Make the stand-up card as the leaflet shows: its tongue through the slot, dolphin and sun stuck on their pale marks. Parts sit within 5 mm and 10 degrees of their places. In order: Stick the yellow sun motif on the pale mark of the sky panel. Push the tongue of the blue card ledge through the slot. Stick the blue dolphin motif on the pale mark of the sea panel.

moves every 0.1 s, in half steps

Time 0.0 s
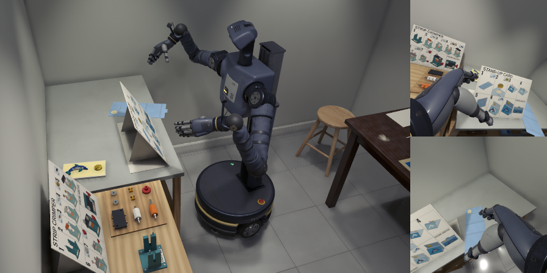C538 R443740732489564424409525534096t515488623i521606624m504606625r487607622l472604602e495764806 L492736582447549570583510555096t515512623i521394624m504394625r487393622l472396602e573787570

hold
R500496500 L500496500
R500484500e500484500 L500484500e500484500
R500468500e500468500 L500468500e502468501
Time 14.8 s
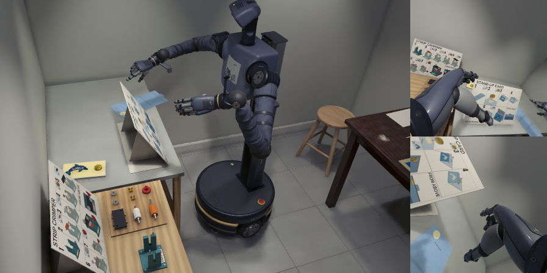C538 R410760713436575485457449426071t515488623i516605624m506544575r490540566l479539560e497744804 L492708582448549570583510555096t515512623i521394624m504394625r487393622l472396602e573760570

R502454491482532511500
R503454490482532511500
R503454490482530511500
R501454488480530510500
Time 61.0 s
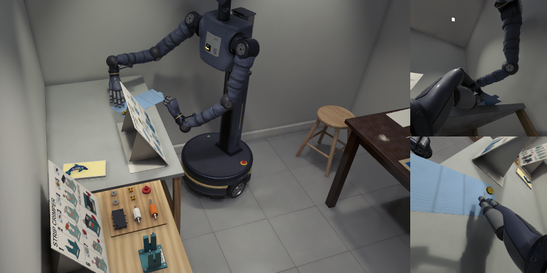C538 R382808736497599512528512405029t555604574i527643597m504653602r482645597l460623585e431765805 L451808743429497571504600509000t516461624i517449625m506455563r490457556l478458551e546789711

R499522504
R502516501
Rm499497504
hold
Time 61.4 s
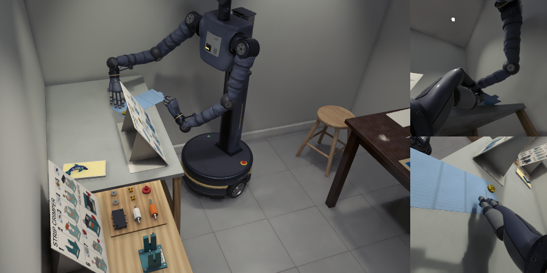C538 R381810737497600509528510405031t555604574i527643597m505657597r483645597l460623585e431765806 L451808743429497570504600509000t515461624i517449625m506455563r490457556l478458551e546789711

Rm498496505
Rm498495507
Rm498494507 L500498500502500497500
Rm498492509 L501486498511500488500
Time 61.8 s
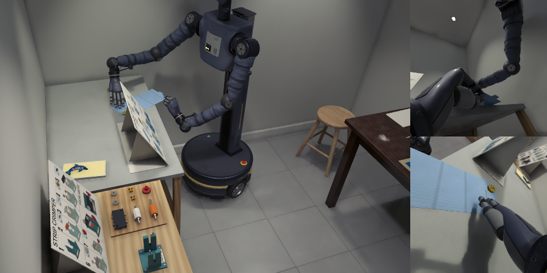C538 R381810737497600509528509405031t555604574i527643597m505657598r483645597l460623585e431765806 L451808743429497570506599510000t515461624i517449625m506455563r490457556l478458551e546789711

L502474497520500480500
Rm498492509 L501468496527500475500
L498466496529500475500
Rm498491509 L499466494529498475500
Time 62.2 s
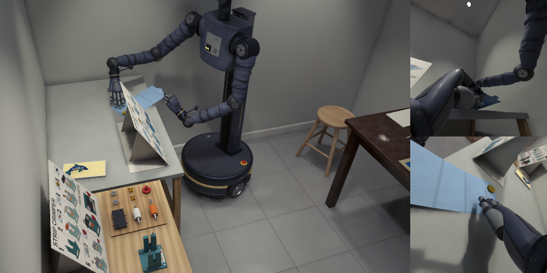C538 R382810736497600509529509405031t555604574i527643597m505656599r483645597l460623585e431765806 L451801742429496570523593529000t515460624i517449626m506455563r490457556l478458551e556791713

Rm498491510 L498466493528498473500
Rm497491510 L496468492528498473500
R500510503 L495466494528498473500
Rm497490511 L492464491528498473500
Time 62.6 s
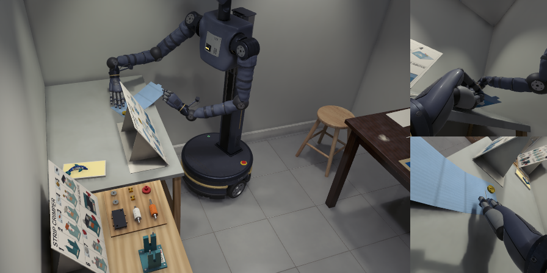C538 R382810736497600508529509405031t555604574i527643597m504655599r483645597l460623585e431765806 L450794741427496568539580546000t515460624i517449626m506455563r490457556l478458551e565792715

L490460487528498473500
Rm498489511 L488458486528496473500
Rm498489512 L486460485528496473500t504490497
Rm498489512 L483462482528498473500
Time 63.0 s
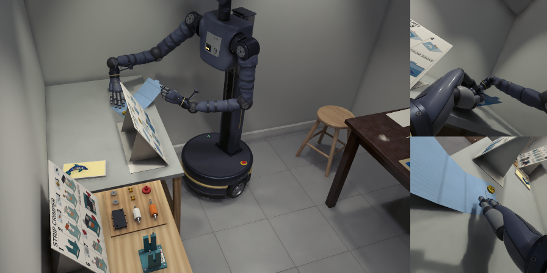C538 R382810736497600508529509405030t555604574i527643597m504655600r483645597l460623585e431765806 L447786738425496566551560561000t515460624i517449626m506455563r490457556l478458551e571792716

Rm498489512 L482462481528498473500
Rm498489511 L480464480528498473500
Rm498488512 L480466477528496473500
L478466476528496473500
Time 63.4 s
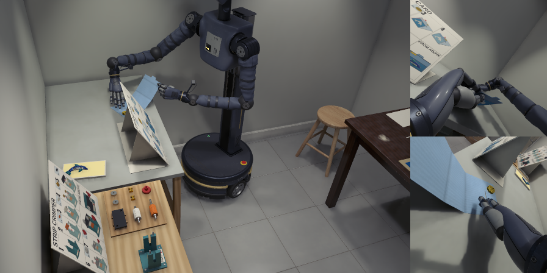C538 R382810736497600508529509405030t555604574i527643597m504654601r483645597l460623585e431765806 L443778733423497564559536572000t515460624i517449626m506455563r490457556l478458551e572792716

L477468475528498473500
Rm498488512 L475470473528498473500
L473474472528498473500
L472476471528498473500
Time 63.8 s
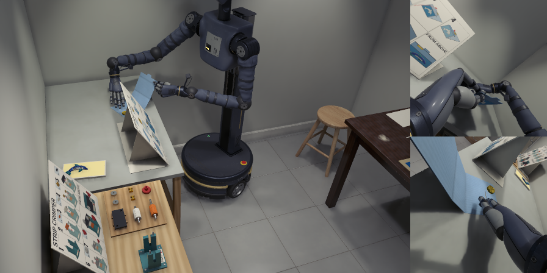C538 R382810736497600508529508405030t555604574i527643597m504654601r483645597l460623585e431765806 L438772728422499563563509578000t515460624i517449626m506455563r490457556l478458551e569792715

Rm498487512 L470478470528498473500
L470482470526498472500e463498492
L470484467525498474500e458498489
L470486467527498475500e455496486
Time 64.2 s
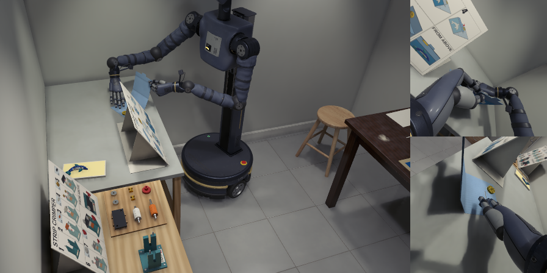C538 R382810736497600508529508405030t555604574i527643597m504654601r483645597l460623585e431765806 L432768721422501562561481577000t515461624i517449625m506455563r490457556l478458551e561791713

Rm499487512 L467490467528498473500e453494477
Rm499487513 L467492467526498472500e450488460
L468496466526498472500e450484450
L468500466526498472500e451480445
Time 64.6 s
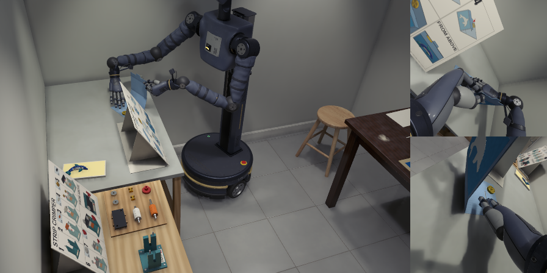C538 R382810736497600508529508405030t555604574i527643597m504654601r483645597l460623585e431765806 L425767715421503561554455571000t515461624i517449625m506455563r490457556l478458551e550789705

L467502465526498472500t504489496e452476444
L467504465526498472500e453472442
L468506466526498472500e458468443
L473510469525498474500e462466444
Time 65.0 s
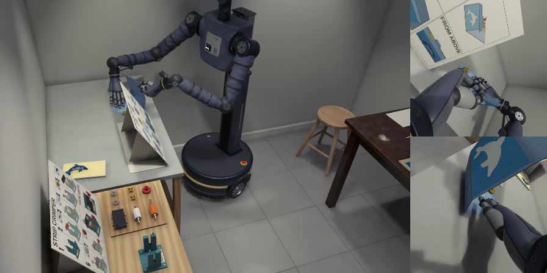C538 R382810736497600508529508405030t555604574i527643597m504654601r483645597l460623585e431765806 L419767708421506561542432561000t515461624i517449625m506455563r490457556l478458551e541783693

L481516478525498474500e471468448
L501528498528498473500e489476454
R499506504m499486513 L520542517524498475500e509486464
R498484503 L529548527e528504489
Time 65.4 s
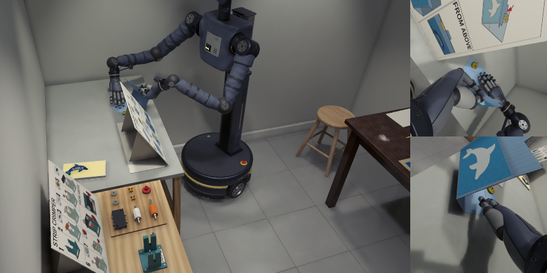C538 R382809736497600508529509405029t555604574i527643597m504652603r483645597l460623585e431765806 L420773709421509561528417548000t516461624i517449625m506455563r490457556l478458551e538778684

R493458500 L531544529500500500500e538518509
R478436483m499490509 L530534530492502507500
R465424463m500503498 L527522528489502512500
R458422453m501508493 L522516524488502513500
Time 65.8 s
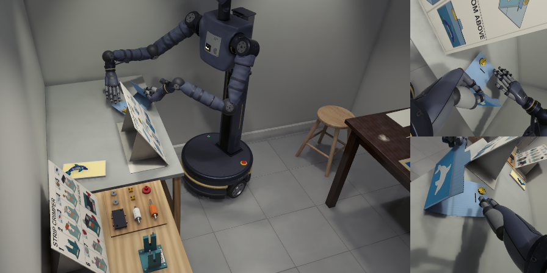C538 R376796731497599511528512405024t555604574i527643597m504643612r483645597l460623585e427759801 L426780715421508561533421552000t515461624i517449625m506455563r490457556l478458551e546782687

R458430453m501510491 L521514521486502515500
R463444462m501508492 L521514521485500514500
R475460473 L520514523489500512500
R487478488m500502497 L517512518500500500500
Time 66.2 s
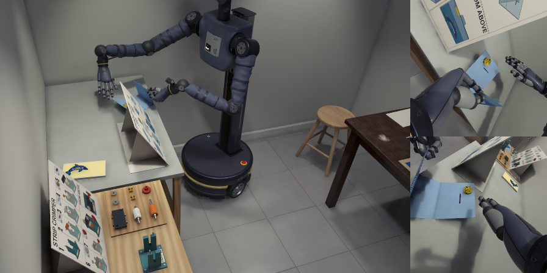C538 R370785724497599512528512405029t555604574i527643597m505653603r483645597l460623585e421748789 L430782719421507561539429559000t515461624i517449625m506455563r490457556l478458551e552785691

L512508511512500487500
L507502508521498479500e486496495
L504500505525498477500
L504502505527498475500
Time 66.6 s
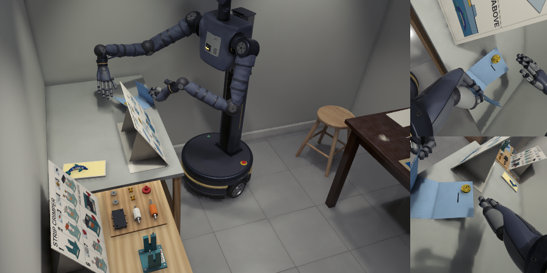C538 R370785724496599512528512405029t555604574i527643597m505653602r483645597l460623585e421747789 L431783721421509561527416547000t514461624i517449625m506455563r490457556l478458551e551785691

L505502506528498473500
L504502505528498473500
L503504502528500473500t507489496i501510496
L503504502528500473500
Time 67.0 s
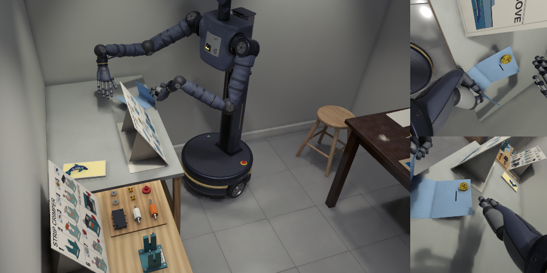C538 R370785724496599512528512405029t555604574i527643597m505653602r483645597l460623585e421747789 L432784722423511562509405528000t513461624i517449625m506455563r490457556l478458551e546784692

L503502502526498472500e475492496
L502502501525498474500
L500504503527498475500
L502504504527498475500
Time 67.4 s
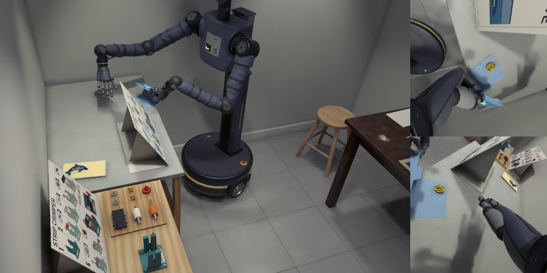C538 R370785724496599512528512405029t555604574i527643597m505653602r483645597l460623585e421747789 L432785722424513563491401509000t516461624i517449625m506455563r490457556l478458551e541783692

L503504502528498473500
L503504502528500473500
L502504501527500475500
L502506501527498475500
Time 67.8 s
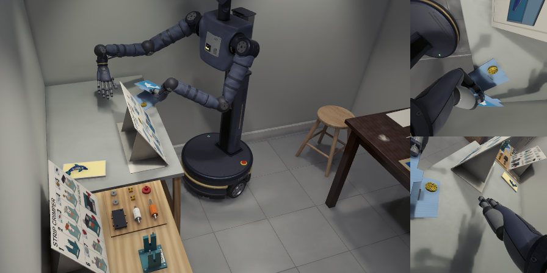C538 R370785724496599512528512405029t555604574i527643597m505653602r483645597l460623585e421747789 L433786723426514565472405489000t516461624i517449625m506455563r490457556l478458551e537782693

L502506504523498477500
L502502501514500485500
hold
L500500500501500498500
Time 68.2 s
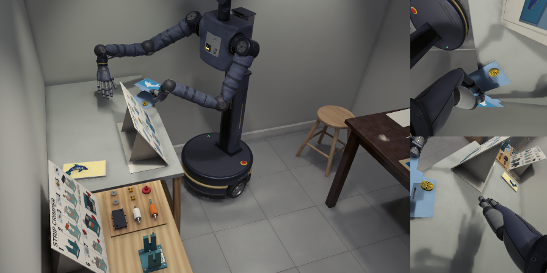C538 R370785724496599512528512405029t555604574i527643597m505653602r483645597l460623585e421747789 L433786723427515566464409480000t516461624i517449625m506455563r490457556l478458551e534781694

hold
hold
hold
Re503504492
Re508508483
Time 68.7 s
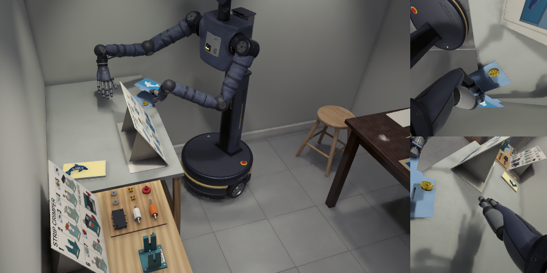C538 R369785724496599512528512405029t555604574i527643597m505653602r483645597l460623585e421748788 L433786723427515566464409480000t516461624i517449625m506455563r490457556l478458551e534781694

Re511512478
Re513512477
hold
hold
